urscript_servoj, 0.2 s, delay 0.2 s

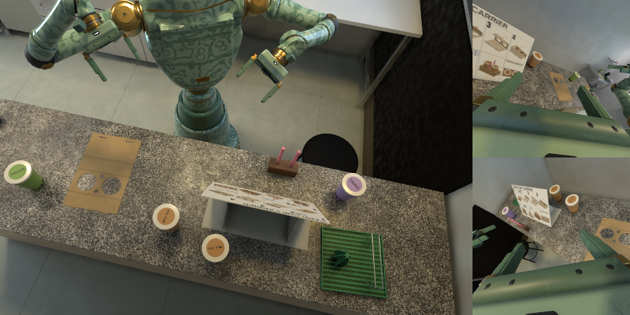R joints 62 74 6 141 -115 119 15, 323 -282 1321, 68 34 -65, 24 -94 -23, 110. L joints 50 68 -35 139 93 -41 -137, 416 121 1225, 49 -83 -27, -70 -56 44, 110. Torso joints 386. Base. Camera 1030 -154 2052, -40 16 -90, 27 96 5
servoj([1.0789, 1.3001, 0.1076, 2.4664, -2.0087, 2.0758, 0.2696]) # right
rq_move(0) # right
servoj([0.8644, 1.1782, -0.6155, 2.4175, 1.6179, -0.7129, -2.3902]) # left
rq_move(0) # left
set_torso([0.386])
set_base([0.000, 0.000, 0.0000])

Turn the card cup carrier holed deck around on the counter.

servoj([1.1121, 1.3001, 0.0751, 2.4691, -2.0078, 2.0736, 0.2807]) # right
servoj([0.8573, 1.1877, -0.6109, 2.4163, 1.6297, -0.7025, -2.4067]) # left
set_base([0.000, -0.032, 0.0252])
